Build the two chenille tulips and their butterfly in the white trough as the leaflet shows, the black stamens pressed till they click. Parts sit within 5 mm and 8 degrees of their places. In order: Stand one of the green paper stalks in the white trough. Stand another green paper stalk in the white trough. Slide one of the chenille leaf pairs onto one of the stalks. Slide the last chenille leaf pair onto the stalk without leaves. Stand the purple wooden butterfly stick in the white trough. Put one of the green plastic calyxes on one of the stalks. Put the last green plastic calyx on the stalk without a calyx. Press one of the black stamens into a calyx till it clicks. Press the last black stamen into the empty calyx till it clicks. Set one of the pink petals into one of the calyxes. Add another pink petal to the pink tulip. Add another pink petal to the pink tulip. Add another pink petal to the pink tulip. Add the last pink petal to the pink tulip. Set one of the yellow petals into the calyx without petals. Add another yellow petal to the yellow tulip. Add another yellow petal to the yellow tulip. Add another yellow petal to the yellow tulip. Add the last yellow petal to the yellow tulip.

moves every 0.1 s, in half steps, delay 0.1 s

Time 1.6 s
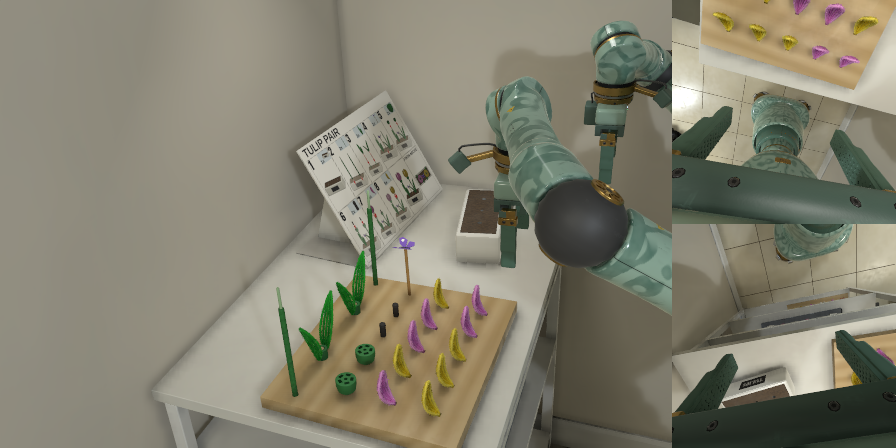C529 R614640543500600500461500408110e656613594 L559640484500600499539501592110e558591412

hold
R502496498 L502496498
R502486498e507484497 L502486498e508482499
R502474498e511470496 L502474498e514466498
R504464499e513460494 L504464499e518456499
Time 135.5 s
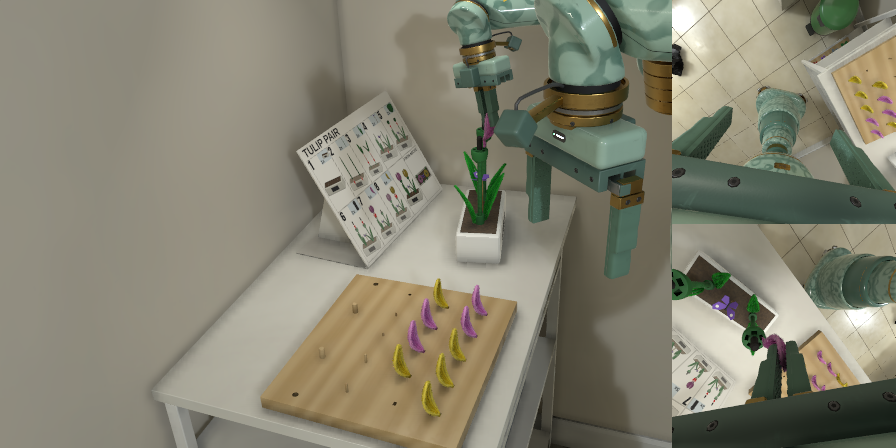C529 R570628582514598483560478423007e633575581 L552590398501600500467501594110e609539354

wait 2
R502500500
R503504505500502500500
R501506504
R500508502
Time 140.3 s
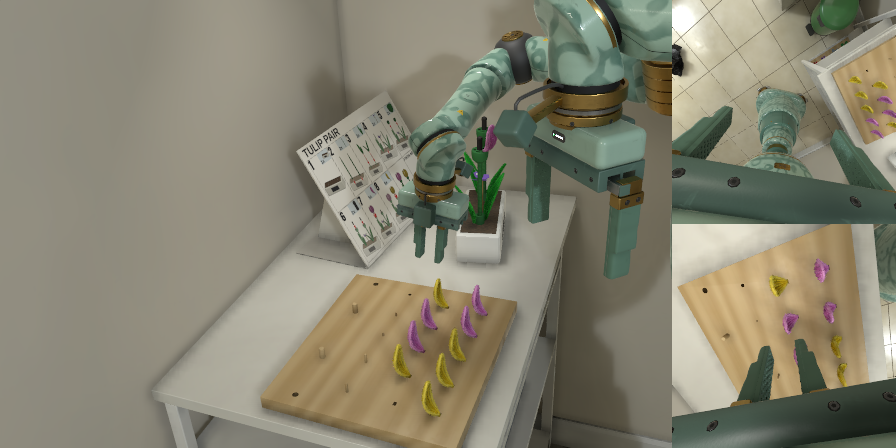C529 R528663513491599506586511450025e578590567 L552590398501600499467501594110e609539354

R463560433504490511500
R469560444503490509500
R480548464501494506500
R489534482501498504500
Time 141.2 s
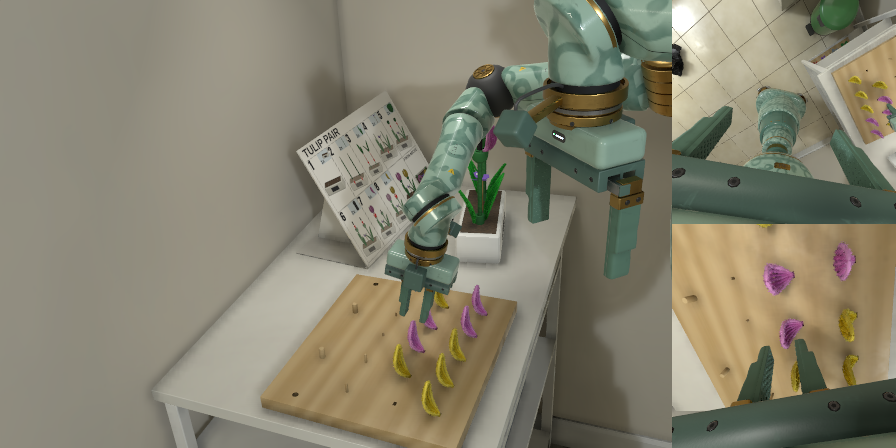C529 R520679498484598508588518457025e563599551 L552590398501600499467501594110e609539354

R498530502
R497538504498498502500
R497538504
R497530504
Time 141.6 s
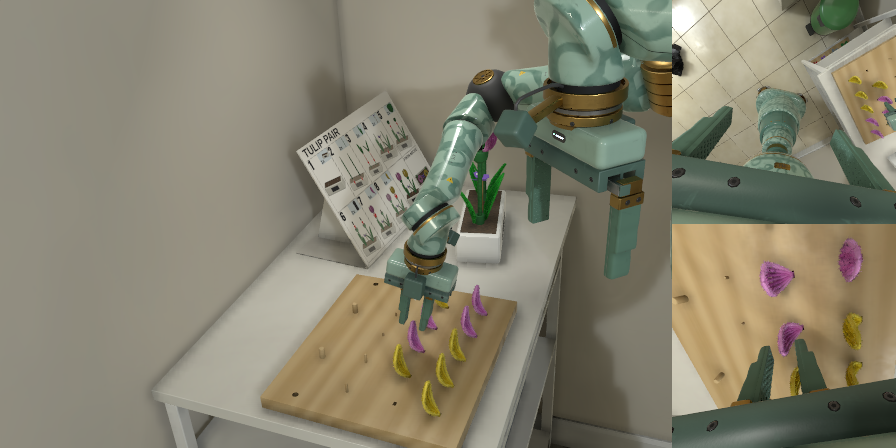C529 R519685499484598506589518458025e563602551 L552590398501600500467501594110e609539354

R498518502
R500508500
hold
hold
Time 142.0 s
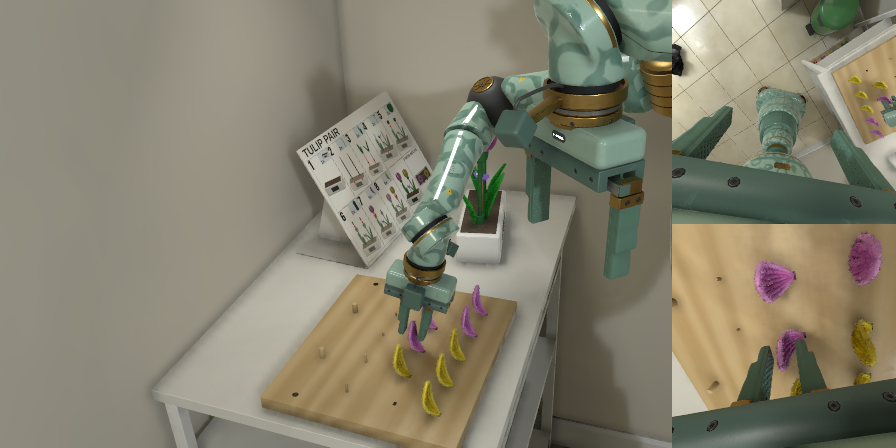C529 R519690499483598506589518458025e563604550 L552590398501600500467501594110e609539354

R500498500500500500482
hold
hold
R500500500500500500497
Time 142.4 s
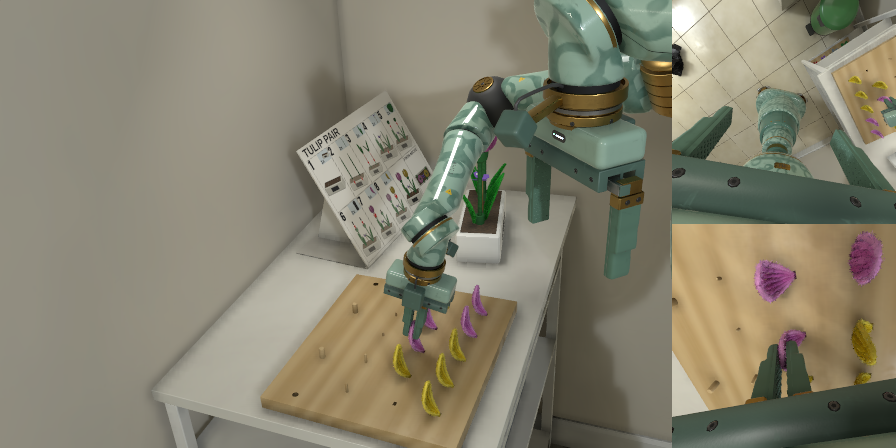C529 R519690499483598506589518458007e563604550 L552590398501600500467501594110e609539354

hold
hold
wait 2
R502478500
R502452502
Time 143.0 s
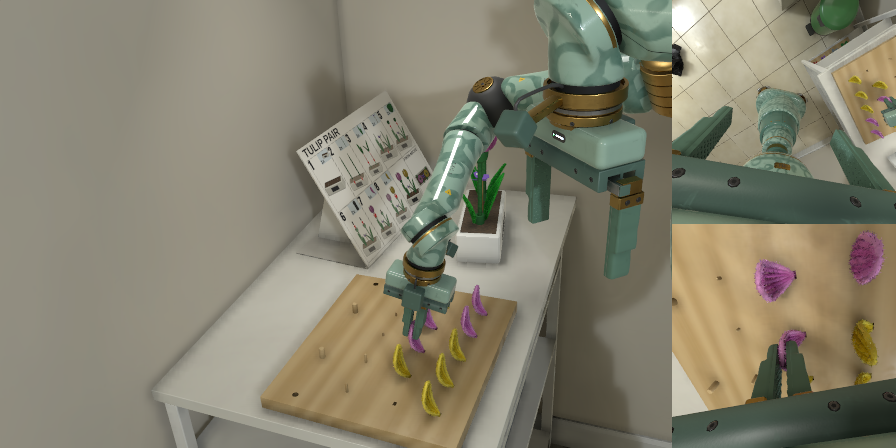C529 R519690499483598506589518458007e563604550 L552590398501600500467501594110e609539354

R508428513500494500500
R516414527500486500500e525452543
R523412546500478500500e540448553
R530418562500470498500
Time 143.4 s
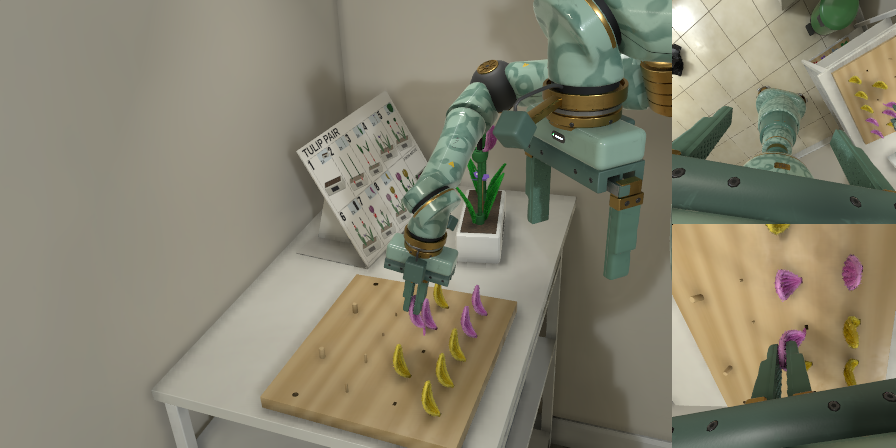C529 R520675502482598505591518462007e566597556 L552590398501600500467501594110e609539354

R535426569502466498500
R536428573502464500500
R538432575500464500500
R540434578500462500500
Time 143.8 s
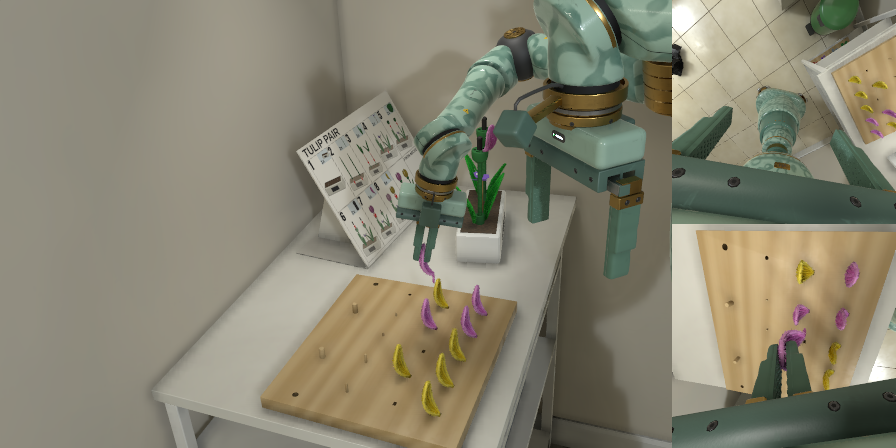C529 R527658516481598501597519486007e581588570 L552590398501600500467501594110e609539354

R541436580500462498500
R543438580500460498500
R543442580500460500500
R543442582500460500500
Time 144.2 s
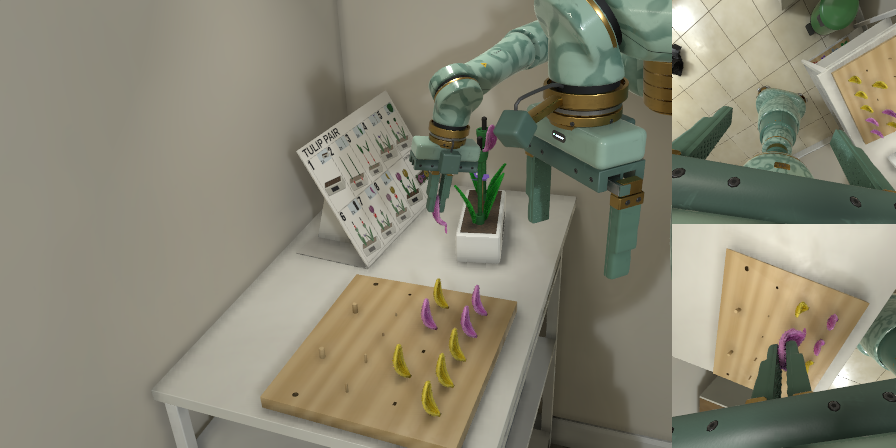C529 R535644533480598495597520514007e603583579 L552590398501600500467501594110e609539354

R543444582500460500500
R545448585500458500500
R545452585500456500500e571488500
R546454587498456500500e561486496
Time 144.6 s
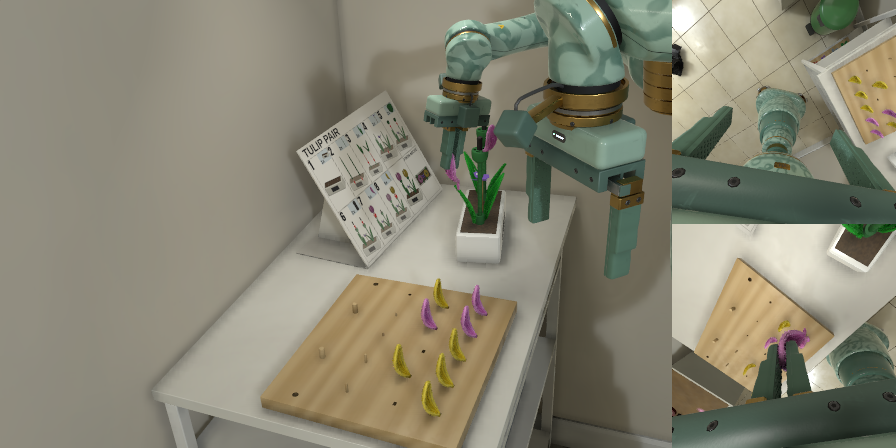C529 R544632551481598490588521543007e622580582 L552590398501600500467501594110e609539354

R548460589498456500500e554482495
R548468589498456502500e546478494
R545486585500458502500e534480493
R540504576500462500500
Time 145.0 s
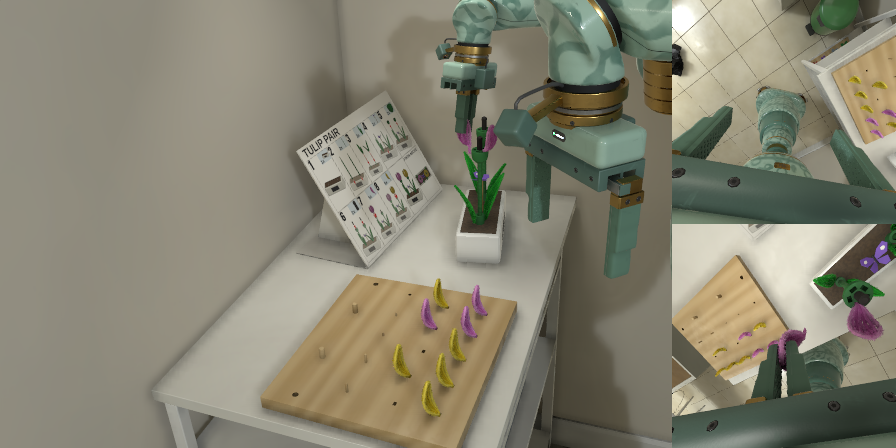C529 R554624570484597483569523569007e634576581 L552590398501600500467501594110e609539354

R525518547500476500500
R512522522500490500500
R505516507
R502508502
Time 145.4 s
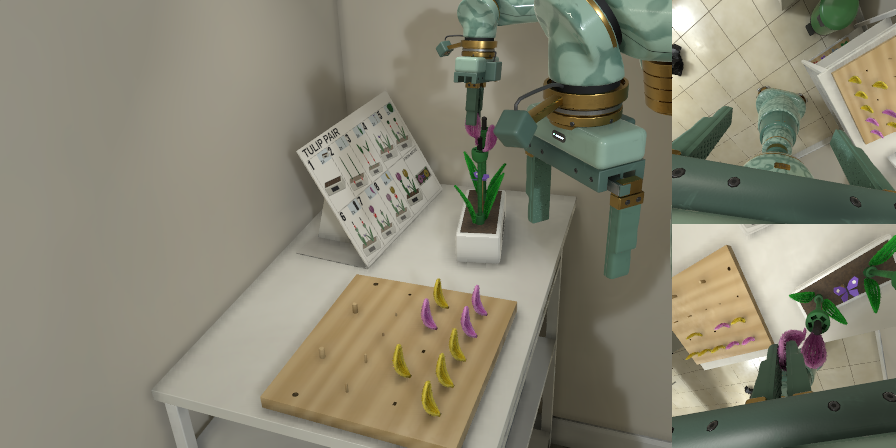C529 R560626581487597480554523581007e637575580 L552590398501600500467501594110e609539354

R500504500
R500502500502498500500
hold
R500498500500500500500
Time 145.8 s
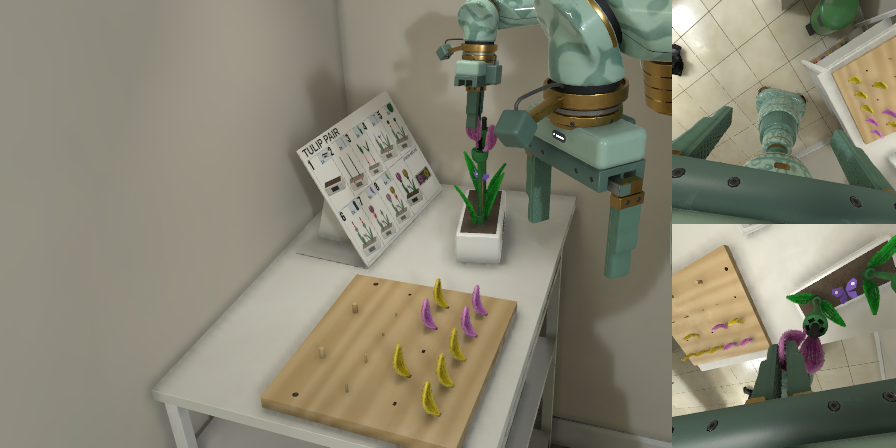C529 R560628582488597481554523581007e638575580 L552590398501600500467501594110e609539354

hold
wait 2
R502502500
R504506503
R506506503500498500500
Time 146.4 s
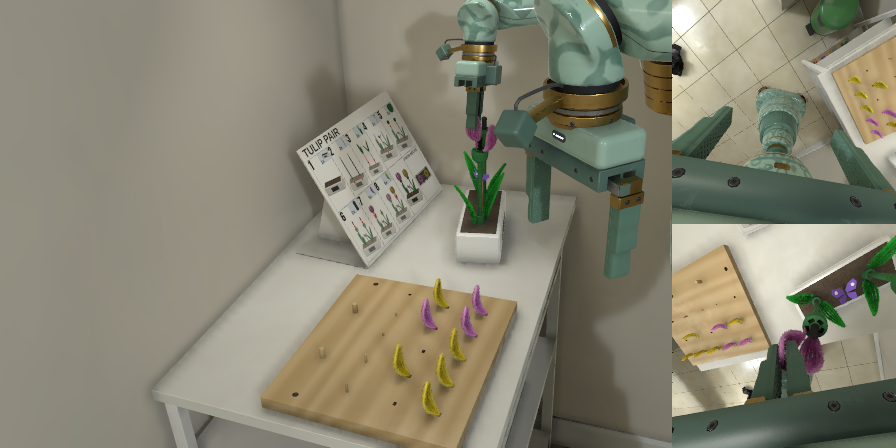C529 R560628582488597481554523581007e637575580 L552590398501600499467501594110e609539354

R504506499
R503508496
R503508496
R502508498
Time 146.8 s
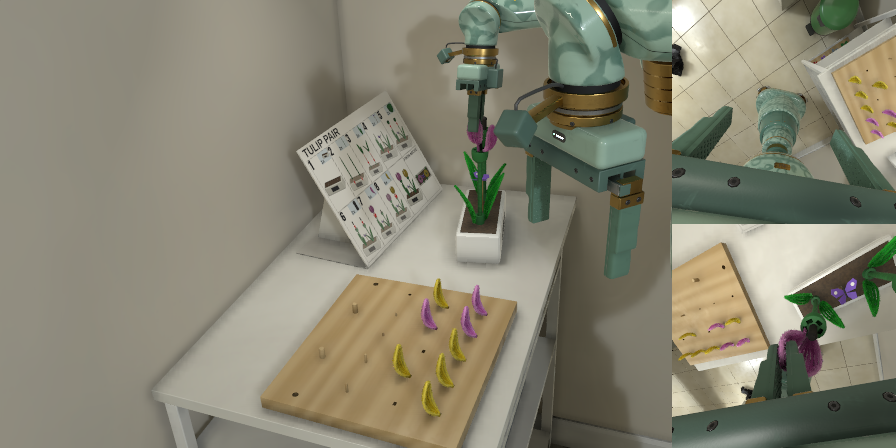C529 R561630582488597481553523582007e638575580 L552590398501600500467501594110e609539354

R500508500
R500506502
R500506502
R500508500
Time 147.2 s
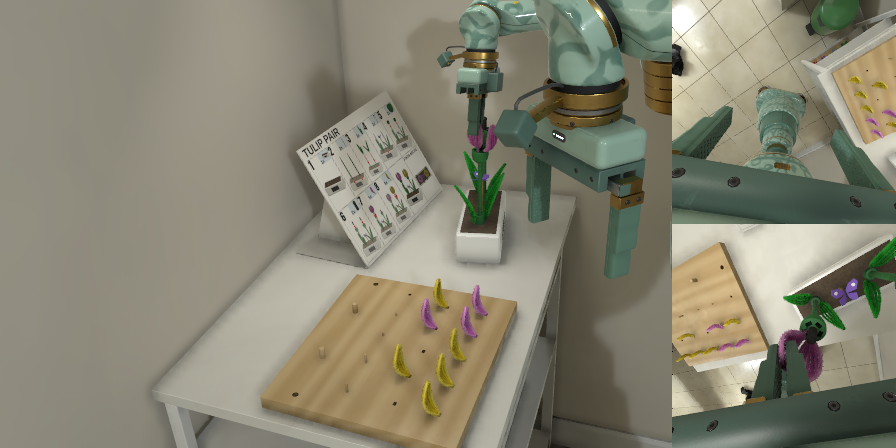C529 R561632582488597481553523582007e638576580 L552590398501600499467501594110e609539354

R500508498
R502508500
R502508500
R500506500
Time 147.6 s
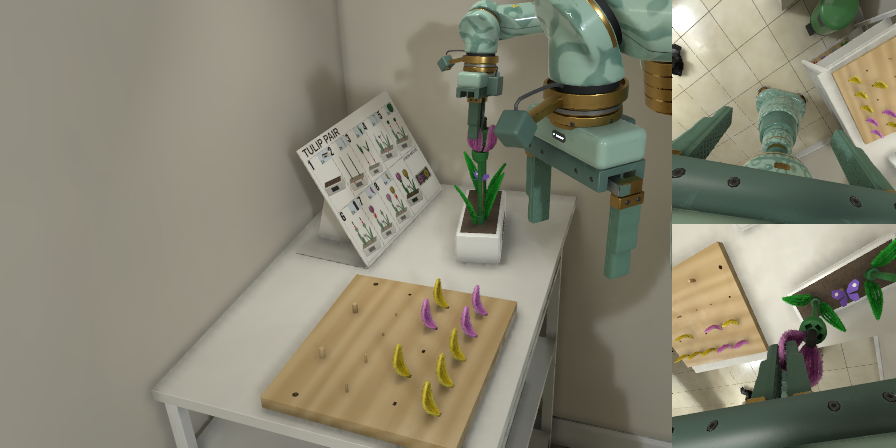C529 R561634582488597480553523582007e638576580 L552590398501600500467501594110e609539354

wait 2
R502500500
hold
R502500500500500500515
hold
